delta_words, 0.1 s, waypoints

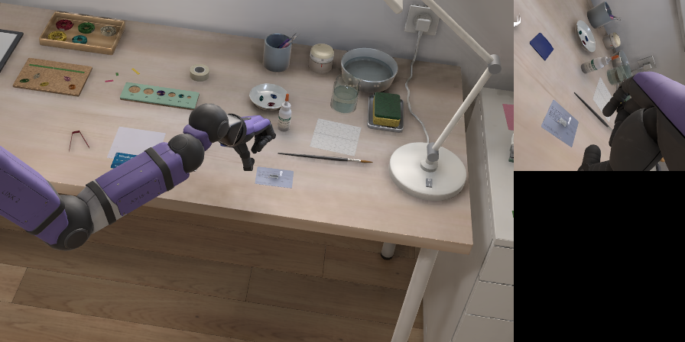R 84 1194 1291, 43 90 -2, 27 -11 96, 20, tips 17 21 105, 17 76 105, 7 36 87, -9 32 78, -18 32 70. Camera 1303, 5 69 72, 100 -7 0

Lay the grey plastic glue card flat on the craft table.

R left 4 up 3 near 2 tipaway 0 close 1t500500500i500500500m500500499r500499498l500501500
